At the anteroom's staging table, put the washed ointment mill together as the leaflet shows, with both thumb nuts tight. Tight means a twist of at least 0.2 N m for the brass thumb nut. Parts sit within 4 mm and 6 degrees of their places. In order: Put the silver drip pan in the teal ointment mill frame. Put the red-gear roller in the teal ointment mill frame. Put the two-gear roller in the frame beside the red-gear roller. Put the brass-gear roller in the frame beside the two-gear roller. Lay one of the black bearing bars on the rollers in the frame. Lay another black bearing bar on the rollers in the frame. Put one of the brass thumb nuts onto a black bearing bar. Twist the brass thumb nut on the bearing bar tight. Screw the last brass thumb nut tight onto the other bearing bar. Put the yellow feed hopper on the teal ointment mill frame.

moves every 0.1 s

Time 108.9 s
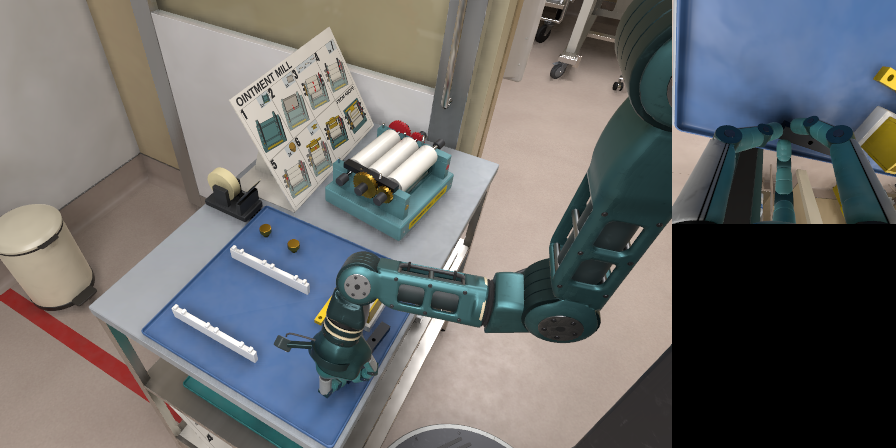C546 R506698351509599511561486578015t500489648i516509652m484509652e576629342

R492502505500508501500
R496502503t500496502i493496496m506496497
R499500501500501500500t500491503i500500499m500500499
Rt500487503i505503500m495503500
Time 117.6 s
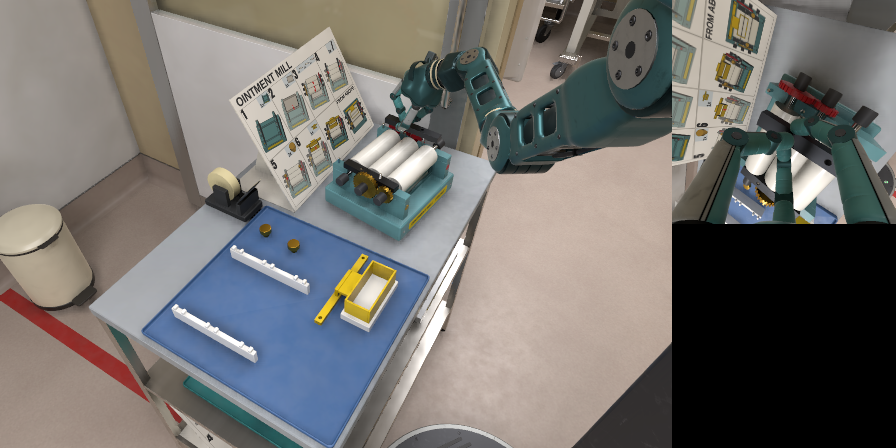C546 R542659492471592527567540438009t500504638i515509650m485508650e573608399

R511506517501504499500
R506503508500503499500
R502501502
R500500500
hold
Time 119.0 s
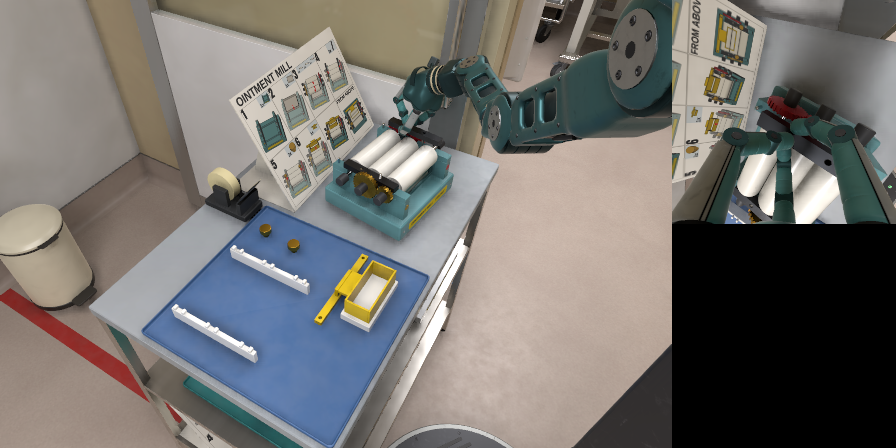C546 R544665496473592529566540436009t500504638i515509650m485508650e573602404

R500508500
R500507500
R500505500
R500504500
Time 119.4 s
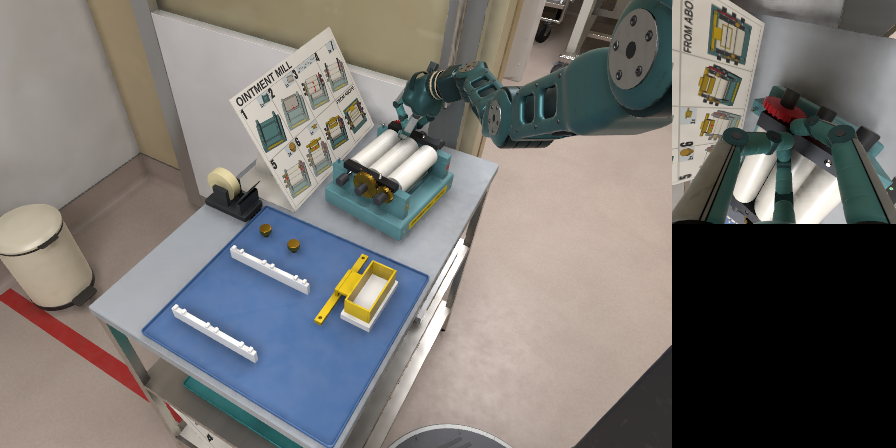C546 R544668496473592529566540436009t500504638i515509650m485508650e573601406

hold
hold
hold
R499503501t500496504i473484481m528484480
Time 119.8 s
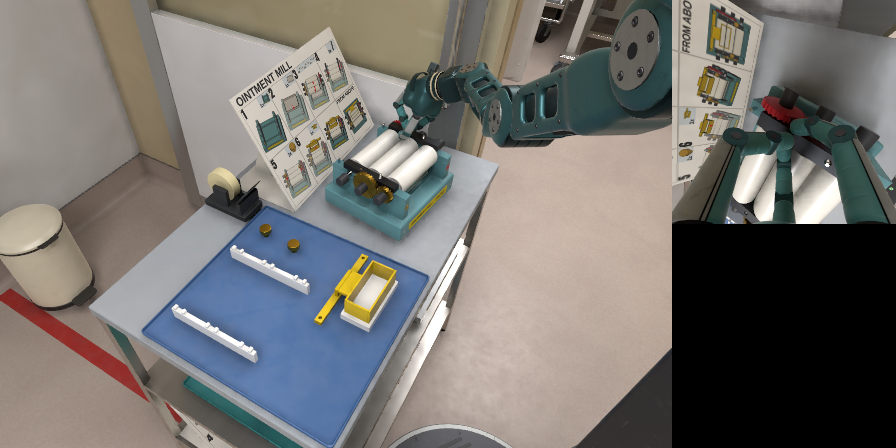C546 R545668496473592529566540436009t500503638i515509650m485508650e573601406

Rt500487509i484491492m515491491
Rt500476513i499500500m500500499
Rt500474513i506503502m494503502
Rt500477509i507504502m494503501
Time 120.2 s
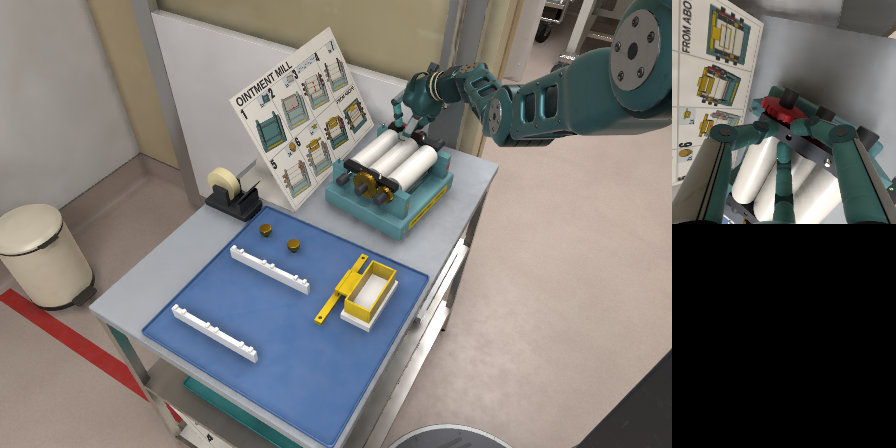C546 R545668496473592529566540436024t500480651i516509650m481511652e573600406

Rt500485504i508504503m495503501
R499503500t500496501i508505504
Rt500502499m496502501
R499498499t500505499i507504503
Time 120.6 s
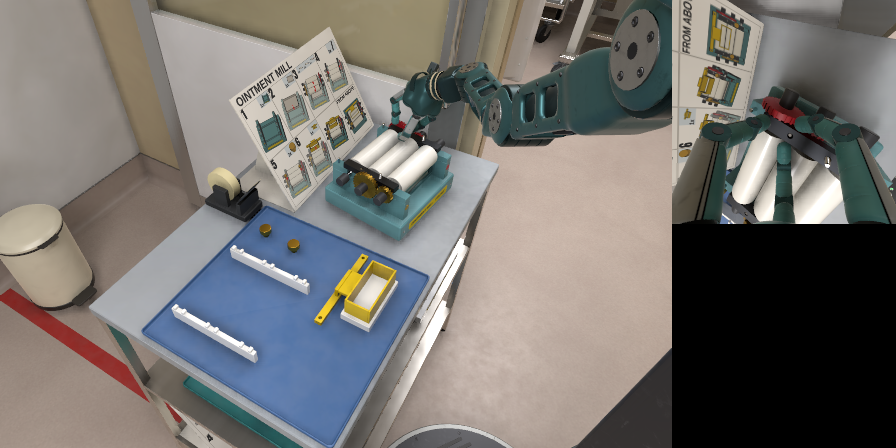C546 R544668496473592529566540436034t500473653i522513653m479512652e573600406

R499488499
R501479499i499499500
R502475498i496498499m501499500
R502477497m502499500
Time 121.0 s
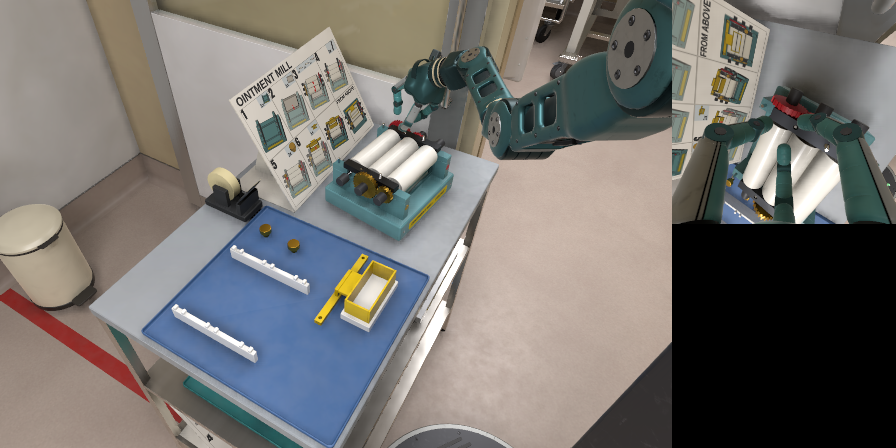C546 R545659496473592529566540436035t500476653i523513653m477513653e574604403

R501483498
R500490500
hold
R500500500
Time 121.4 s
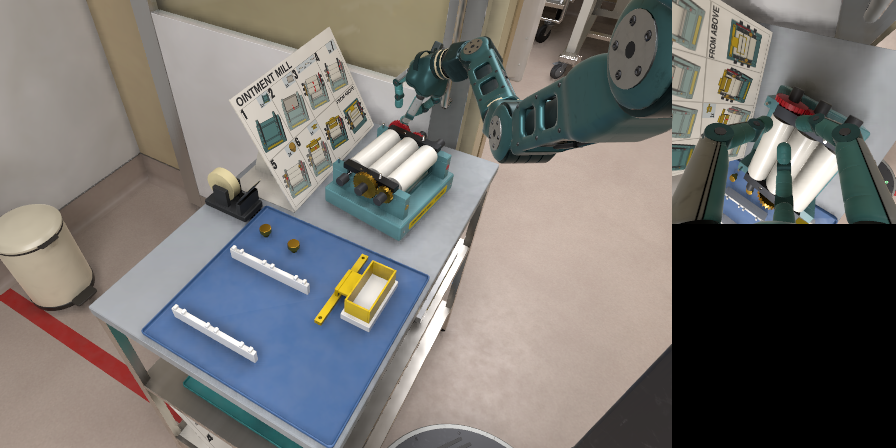C546 R545655495473592529566539436033t500476653i521512653m479512653e574605402

hold
hold
R500499500
R498500499t500497500i502501500m498501500
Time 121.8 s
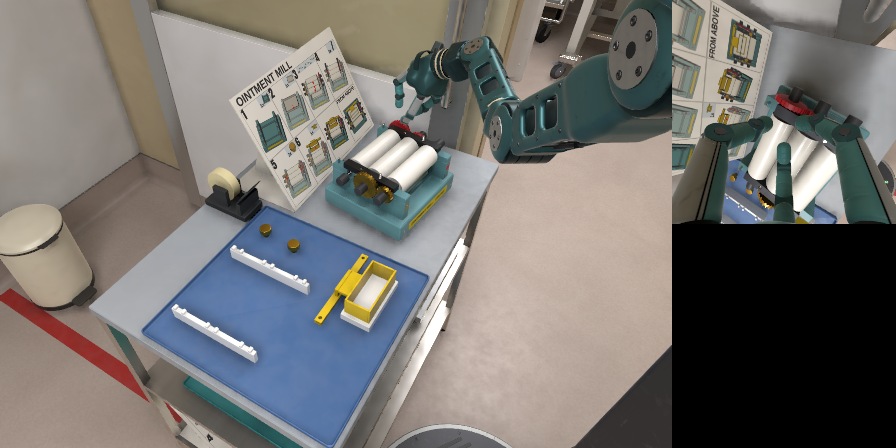C546 R545655495473592529566540436033t500476653i521512653m479512653e574605402

R488503494499499499500t500494500i505503500m495503500
R475506487499498498500
R465505480500497498500
R459503475501496498500
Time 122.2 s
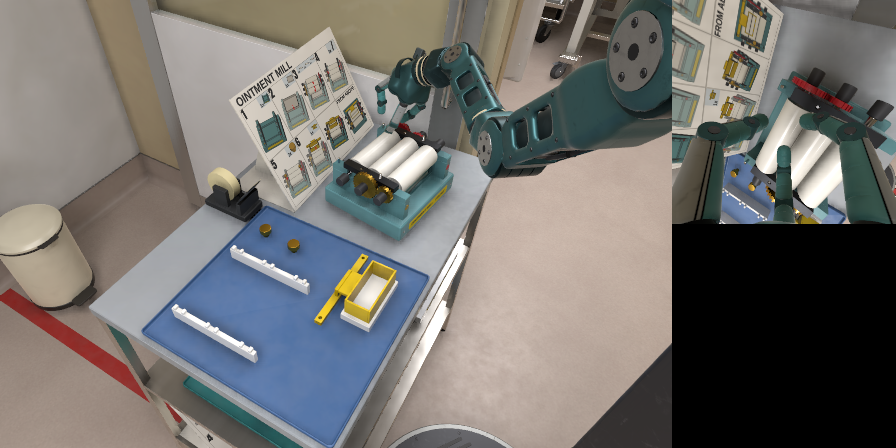C546 R533657489474593527569537438044t500470653i526515653m474515653e569609397

R457501472502496498500
R458498470503497499500
R461496469503497500500
R462496468503496500500
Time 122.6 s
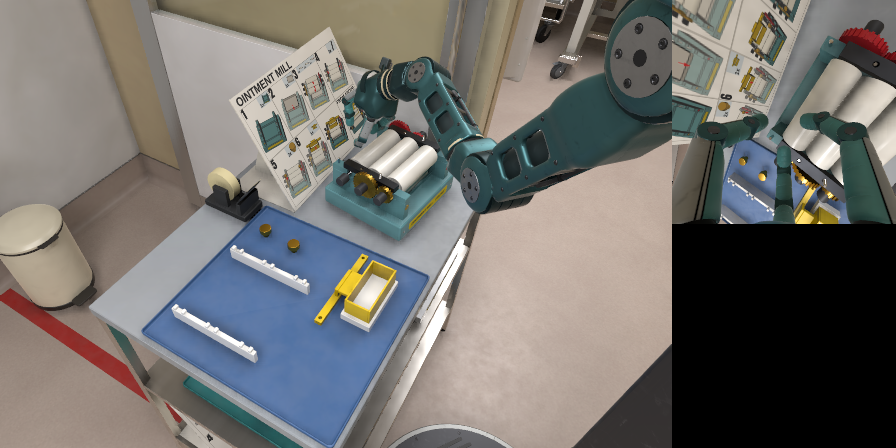C546 R515656475474592530573539443044t500470653i526515653m474515653e563616387

R463497466502496500500
R464499464501497500500
R465502463500497499500
R467506463499497499500
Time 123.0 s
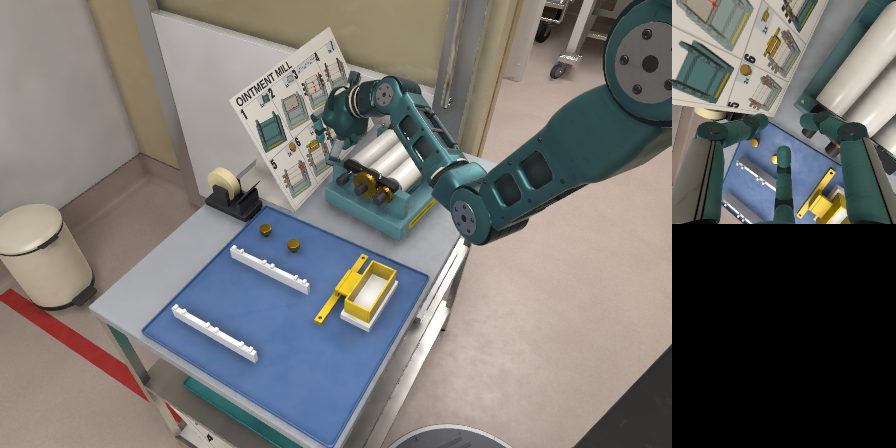C546 R499656459474592530576539448044t500470653i526515653m474515653e559620376

R470512463497497498500
R472518463496496497500
R475524465494497496500
R478530467492497494500
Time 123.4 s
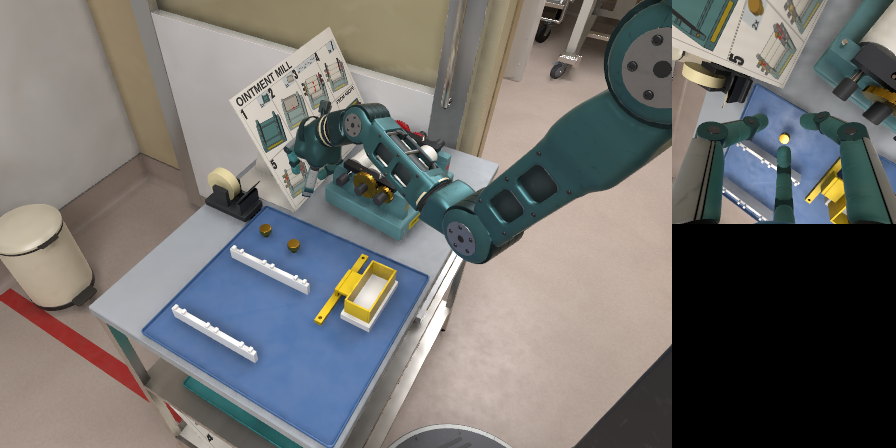C546 R488666443478595522580530449044t500470653i526515653m474515653e555622369

R481534471491497492500
R483536473490498491500
R485535477490498490500
R489531482491498489500
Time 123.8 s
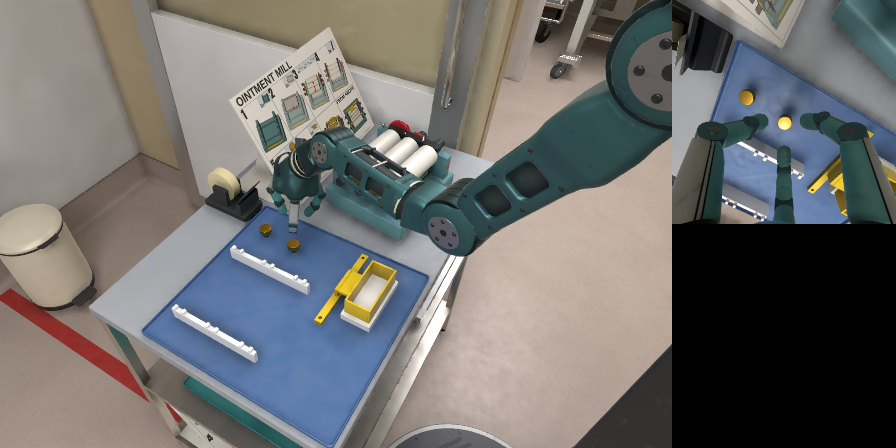C546 R481681431492599507585511449044t500470653i526515653m474515653e548619371

R493523487492499491500
R496514490494499494500
R498507494
R500502498
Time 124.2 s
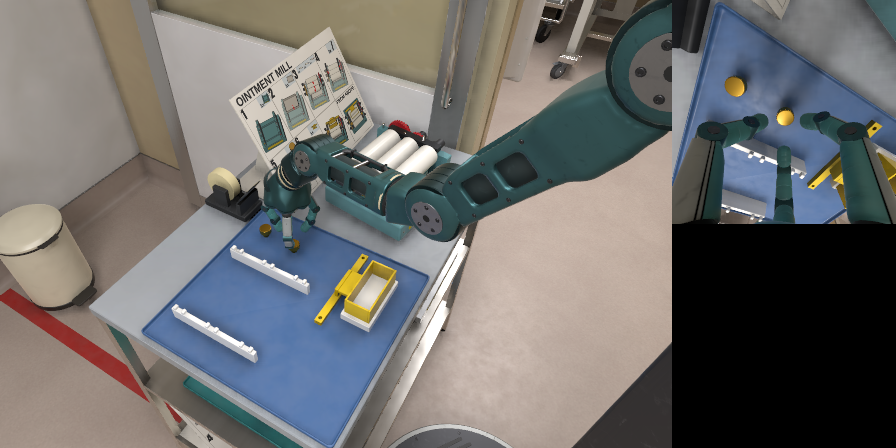C546 R479687428500600500586500449044t500470653i526515653m474515653e542615374

R501500500500500500500
hold
R500500500
hold
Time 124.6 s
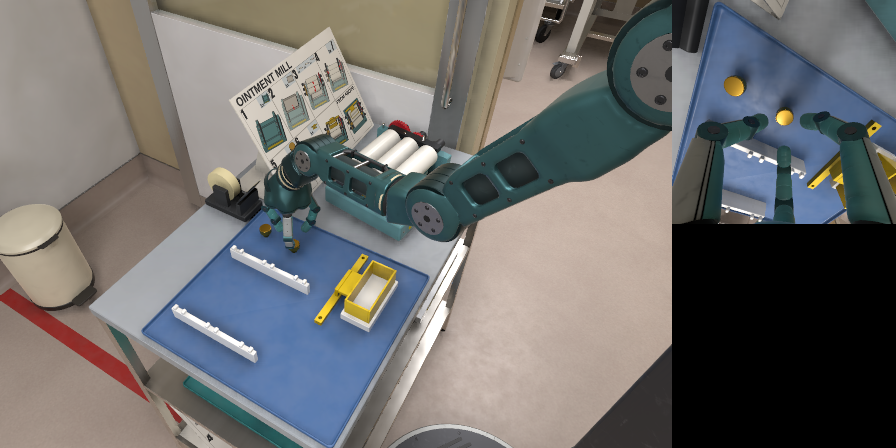C546 R480687428500600500586500449044t500470653i526515653m474515653e542615374

R500501500
R500508500
R500515501
R500517501
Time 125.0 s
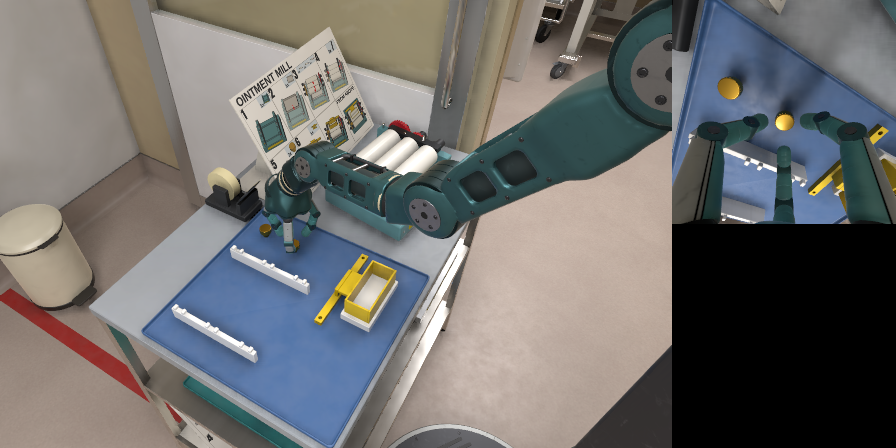C546 R480691428500600500586500449044t500470653i526515653m474515653e541614375

R500516501
R500515501
R500512500
hold
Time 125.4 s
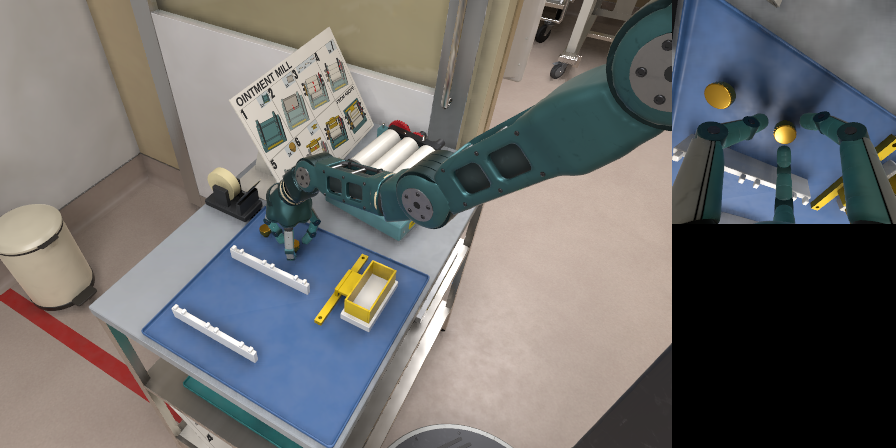C546 R480697428500600500586500449044t500470653i526515653m474515653e538612377

R500501500
R500500500
Rt500503500i497498500m503498500
Rt500509500i492495500m508495500
Rt500512500i489493500m511494500
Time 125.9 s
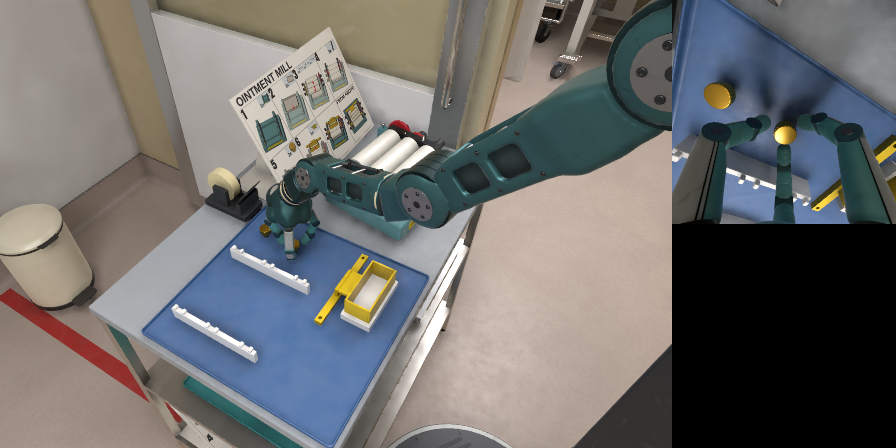C546 R479697428500600500586500449034t500475653i522513653m478513653e538612377

Rt500504499i494497498m505497498
Rt500514494i482489491m518490491
Rt500523488i471484481m528484482
R500498500t500522489i474485483m526485484
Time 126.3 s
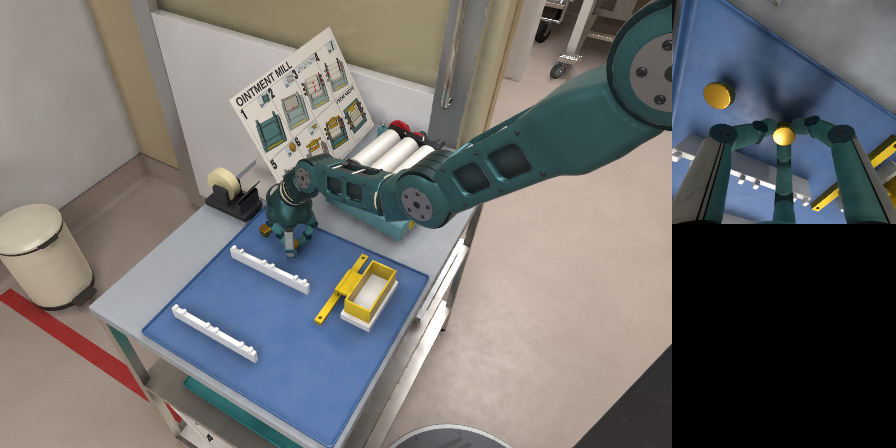C546 R479697428500600500586500449020t500482651i516509651m484509651e538612377

R500487500t500521489i473484482m526485483
R500475500t500521488i472484481m527485482
R500474500t500522488m527484481
R501480499t500524487i470483478m529483479
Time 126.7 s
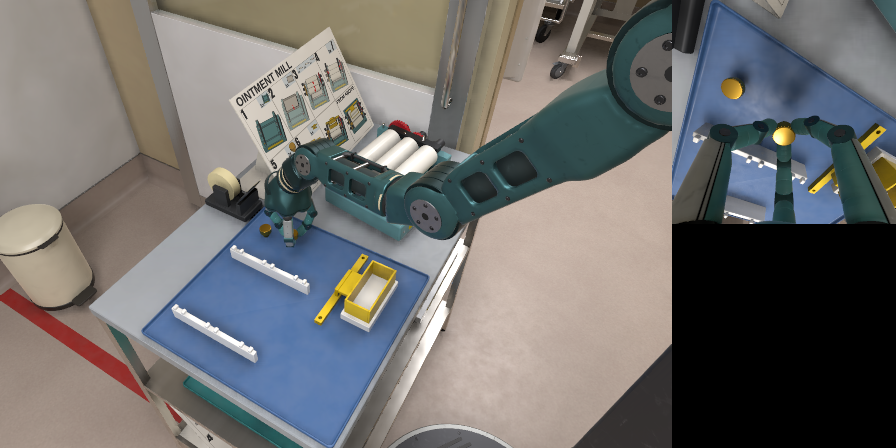C546 R479688428500600500586500449020t500482651i516509651m484509651e541615375

R500488500t500526485i467481475m532481476
Rt500528483i465480472m534480473
hold
hold
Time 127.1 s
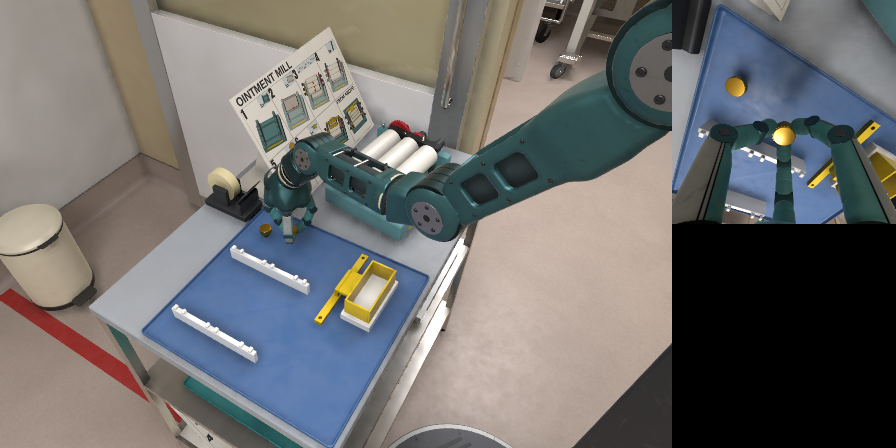C546 R479686428500600500586500449020t500482651i516509651m485509651e542615374

hold
hold
R504486503501497502500
R508472507503494504500
R512462509505492505500
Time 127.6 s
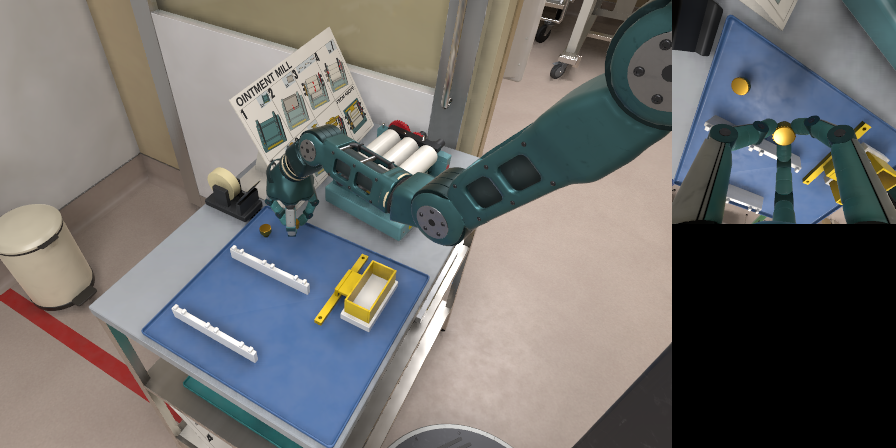C546 R481680429497600503588504453020t500482651i516509651m485509651e545617373

R516457510506489505500
R519455511507487505500
R520458513508486505500
R521464514508485503500
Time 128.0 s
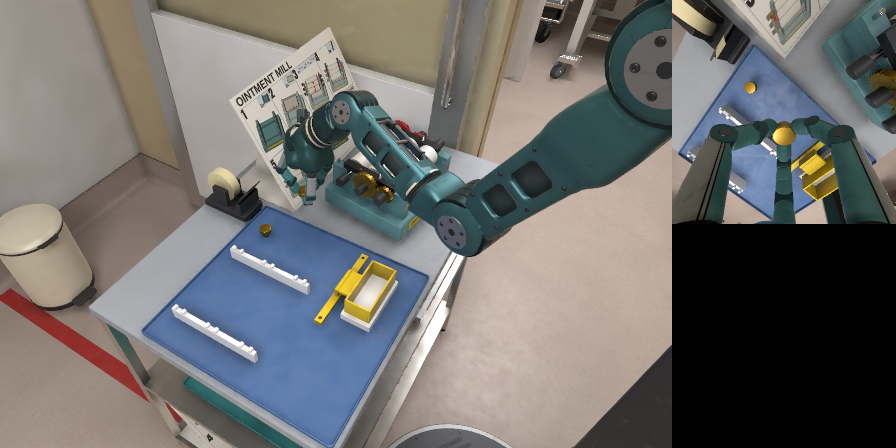C546 R488661435487598513594516471020t500482651i516509651m485509651e552620372

R522471514508485502500
R523479514507484500500
R524485513506484498500
R524491513505484497500
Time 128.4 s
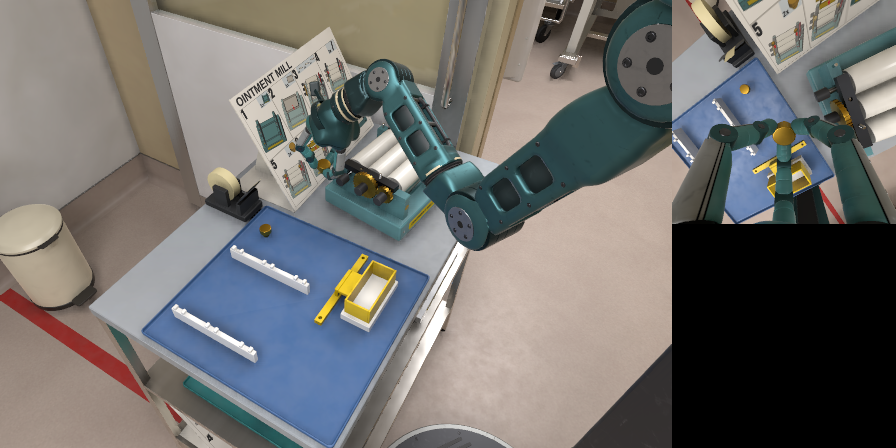C546 R498651441483596520598518497020t500482651i516509651m485509651e557620375

R525497513504483496500
R525502513502483495500
R525506513501484494500
R524510511499484494500
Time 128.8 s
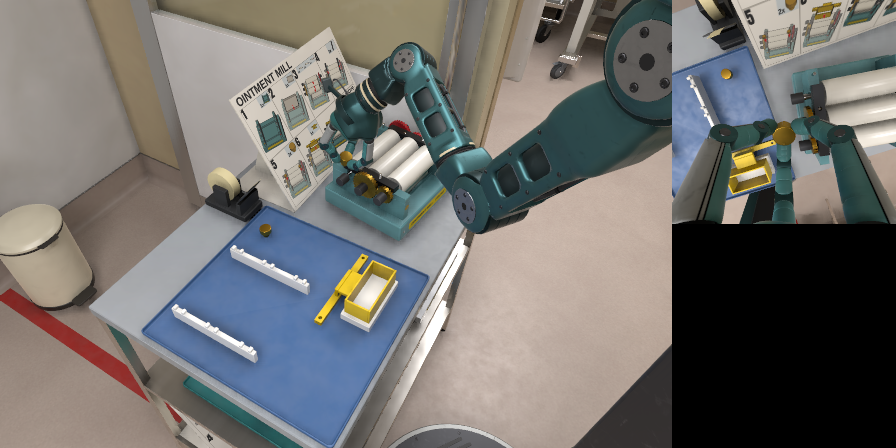C546 R510651446484597520597511523020t500482651i516509651m485509651e560618381

R523511510497484493500
R523511510495485493500
R523511510494485493500
R521510508493486493500
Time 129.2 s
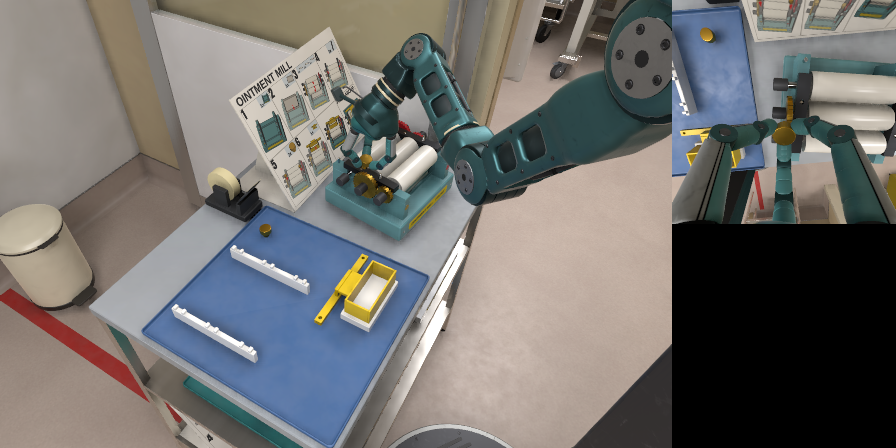C546 R520657451490599511589504545020t500482651i516509651m485509651e561613390

R519508507492488494500
R515505505493490496500
R509503502495493498500
R505501500
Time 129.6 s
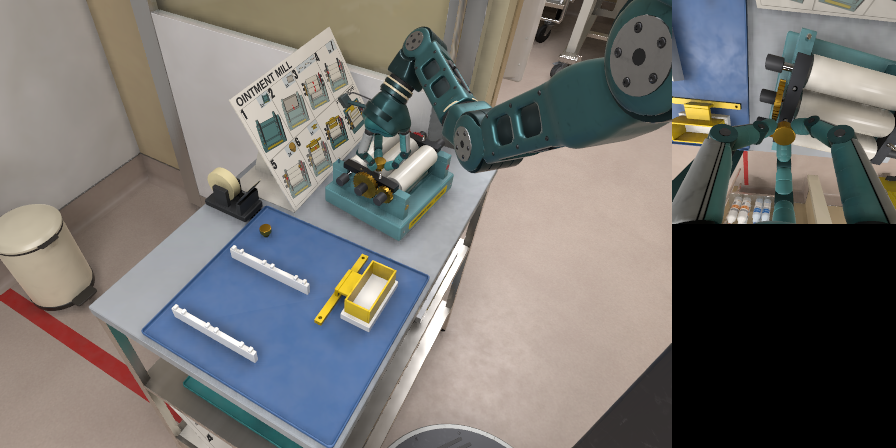C546 R527660452495600499581504558020t500482651i516509651m485509651e561606399

R502499500499499499500
hold
R500500500
hold
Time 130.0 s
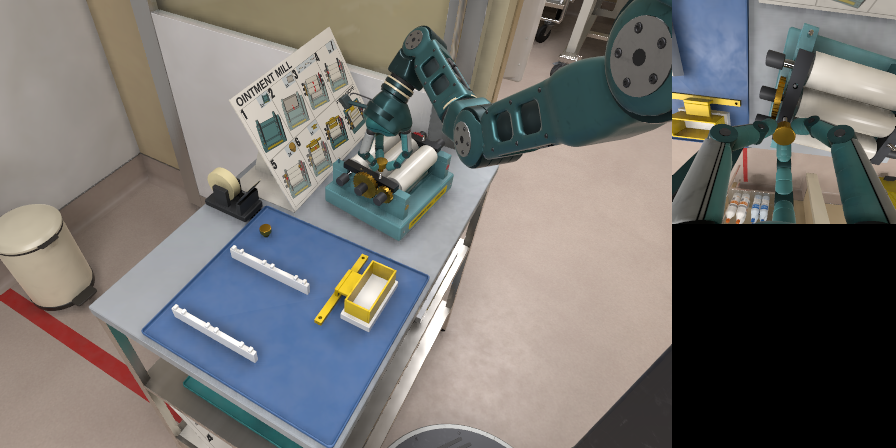C546 R527659452496600498581504559020t500482651i516509651m485509651e560605400

hold
R500502500501500502500
R500505500m535481473
R500506500501500502500m535481473
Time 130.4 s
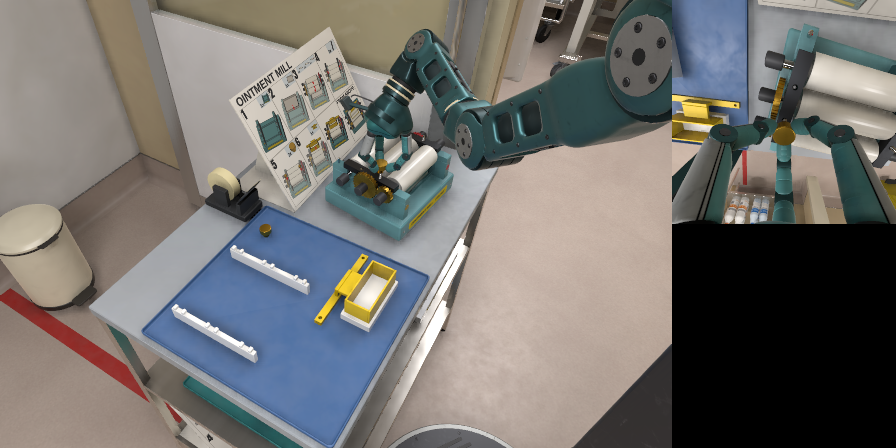C546 R527661453494600499581505559020t500482651i516509651m485509651e561606399

R500506500m535481473
R500506500m535482473
R500506500m535482473
R500505500m535482473
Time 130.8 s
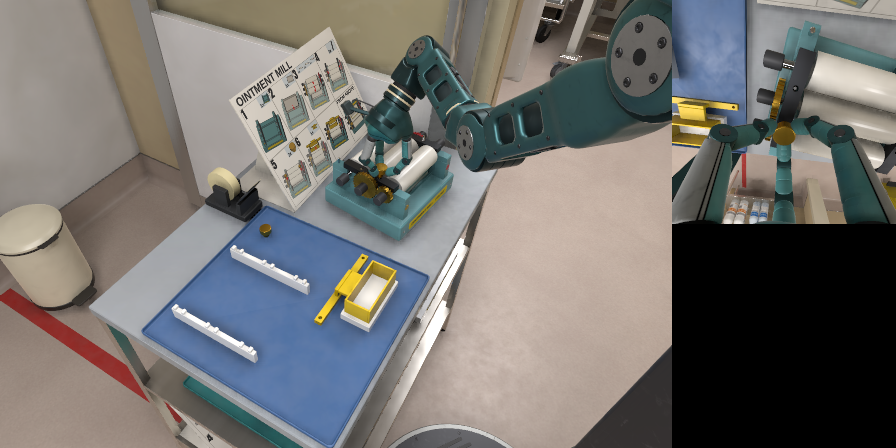C546 R528664452493600500581506559020t500482651i516509651m485509651e561606399

R499503500m535482473
R499502500m535482473
Rm535482473
Rm535482473
Rm535482473
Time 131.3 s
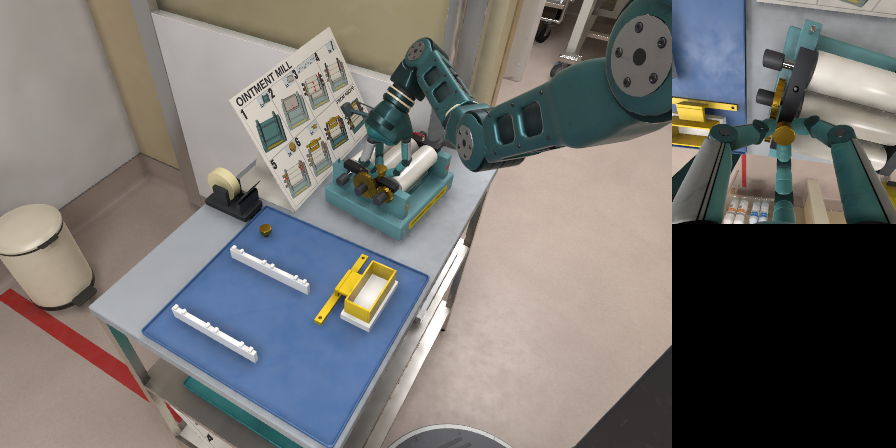C546 R527664452494600500581505559020t500482651i516509651m485509651e561606399

Rm535482473
Rm535482473
Rt500526484i467481475m532483476
R500500500501496501500t500522488i471484480m528486481
R499500500501491502500t500520490i475486484m525488485
R499500500501490502500t500518491i477487486m523489487
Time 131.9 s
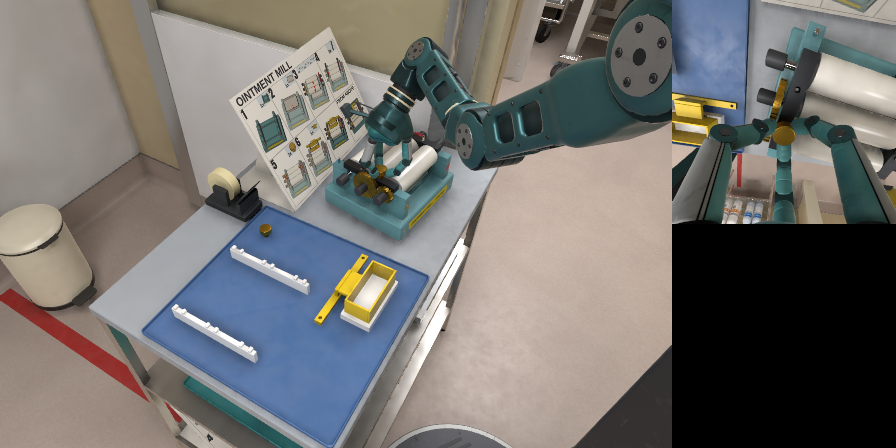C546 R527664452493600500577506564020t500482651i516509652m485509651e561605400

R499500500501496502500t500516492i478488487m521490488
R499500500499519501500t500515493i480489489m520491490
R499500500497542501500t500514494i481490490m518492491
R499500500496553501500t500513494i482490490m517493491
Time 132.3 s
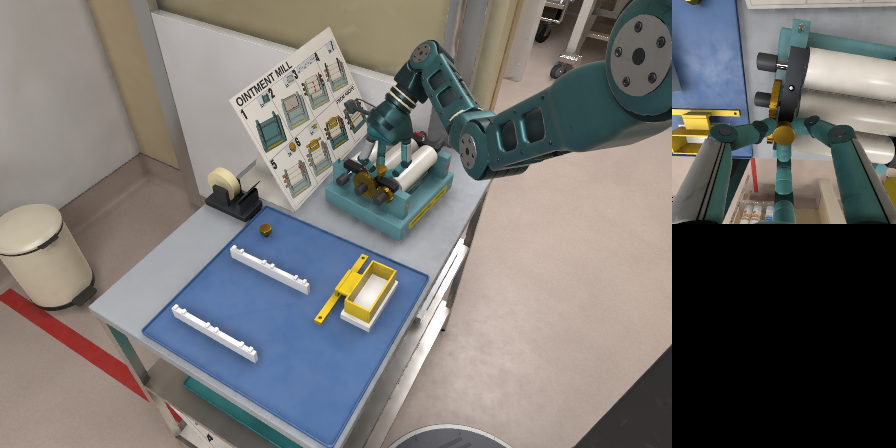C546 R528664452492600501591507541021t500481652i516509652m484509651e563610395

R499501500495555501500t500512494i483491491m516494492
R499501500495555501500t500511495i485492492m514495493
R499501500496555501500t500508497i489494495m510496496
R499501500496555501500t500503499i496498499m504499499
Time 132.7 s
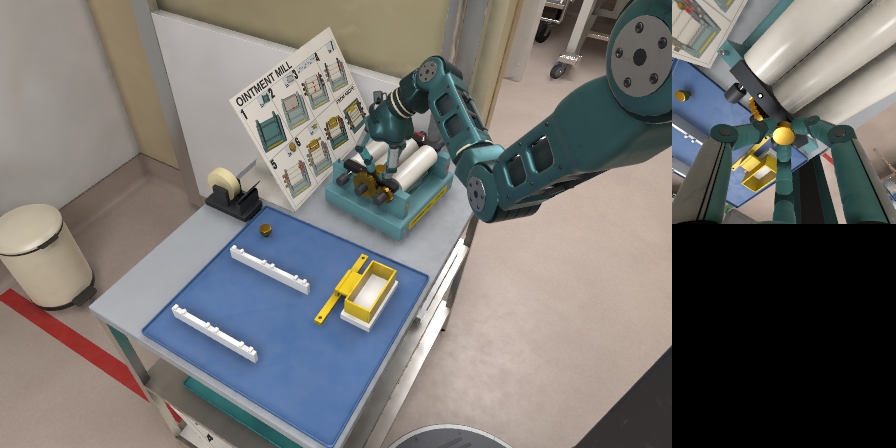C546 R527664452491600500591508459021t500481652i516509652m484509651e565618382

R499501500496547501500t500499500i501500500m501500500
R499501500499508500500t500499500i501501500m500500499
R499501499503467499500t500498499i501501499m499501499
R500501500505448500500t500498500i501501500
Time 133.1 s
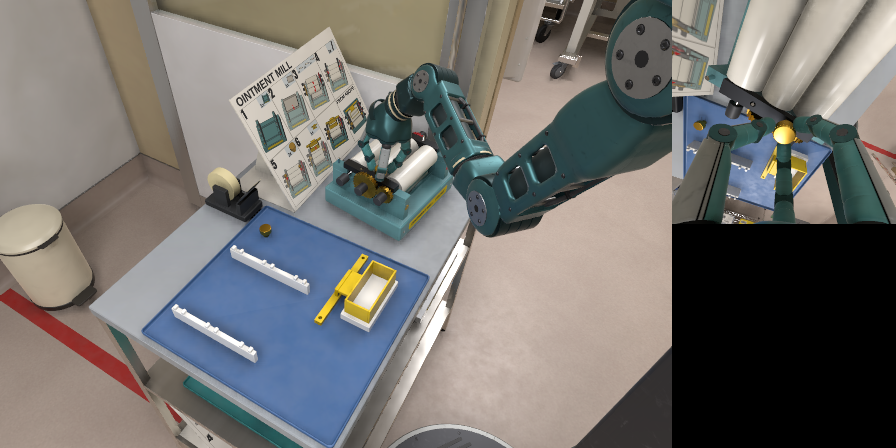C546 R527664452492600500584507446025t500479652i519511652m483510651e565619380

R500501501505445500500t500496500i502501500m497502500
R500500501505445500500t500497500i502501500
R500499501505445500500t500502500i498499500m500500501
R500499500504445500500t500504499i496497498m502499499
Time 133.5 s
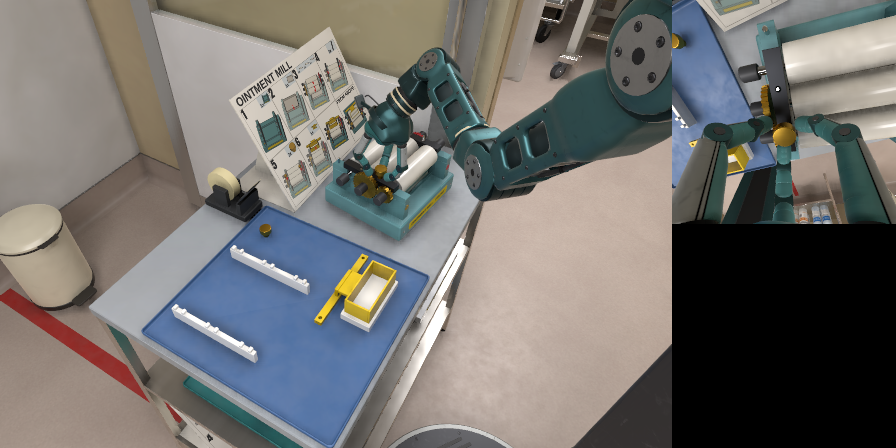C546 R527665452491600501596508527030t500476652i521512652m481511651e564612392

R500499500503453500500t500513495i483490492m515492493
R500499500500492500500t500502501i498499501m502499501
R500500500497533500500t500507497i489494495m511494495
R500500500496552500500t500518491i476486485m524486485
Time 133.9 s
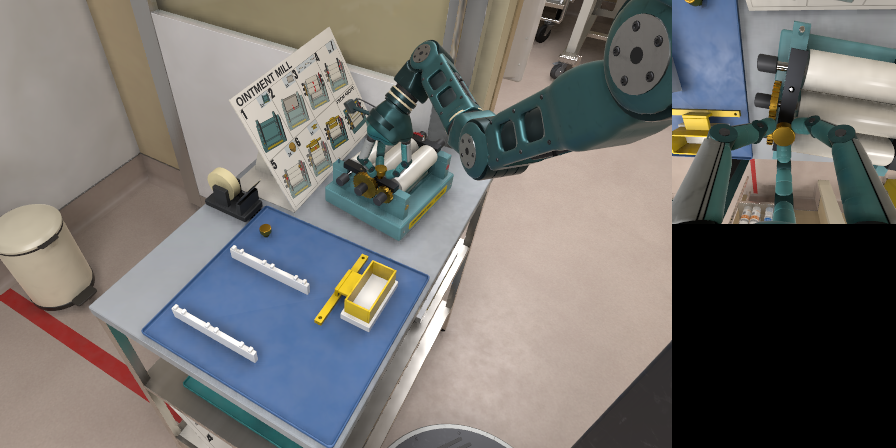C546 R527664453491600501590508542023t500480652i517510652m482510652e563610395

R500500499495556500500t500525485i470483477m531482477
R499500499495556501500t500521488i474485481m527485481
R499500499495556501500t500515492i481489488m519489488
R499499499495556501500t500505498i493496497m507496497
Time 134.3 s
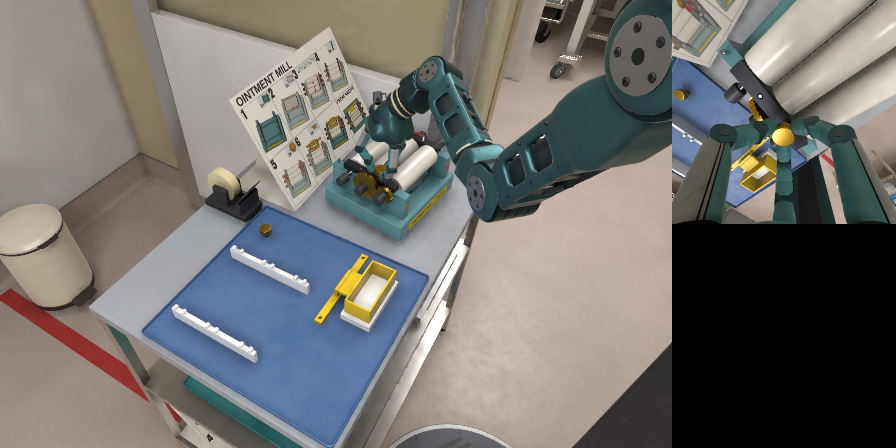C546 R527665453491600500592508461020t500482651i515509651m484509651e565618383

R499499499497549501500t500499500i501500501m499500500
R499500499500510500500t500499500i501501501
R499500499503469500500t500498500i502501500m499501499
R499500500505450500500t500498500m498501500
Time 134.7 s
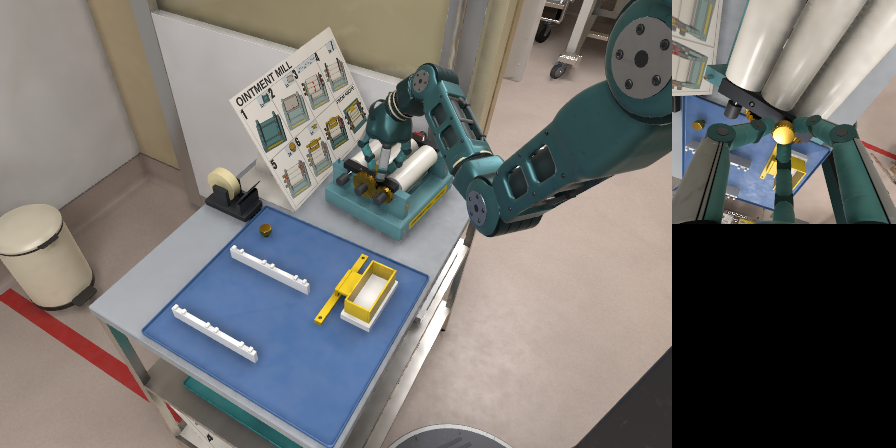C546 R527664452491600500584507446026t500479652i519511652m483510651e565619380

R500500502505445500500t500498500i501500499
R500500502505445500500
R499500501505446501500t500501501i502501501m500500502
R499499500505446500500t500503501m502499501
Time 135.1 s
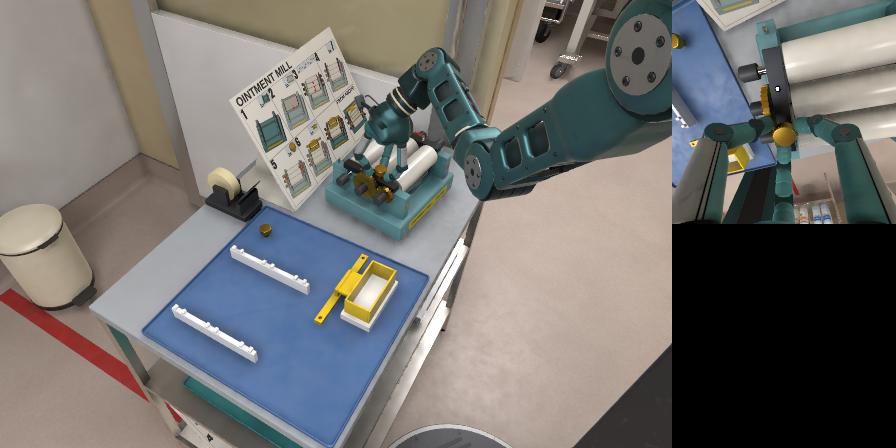C546 R527665452491600501596508527029t500477652i519511651m481511652e564612392

R500499500504453500500
R500499501500492500500t500507497i490494496m509495495
R500500501497532500500t500515492i478487488m520488488
R500500500496551500500t500516491i477487487m523487486
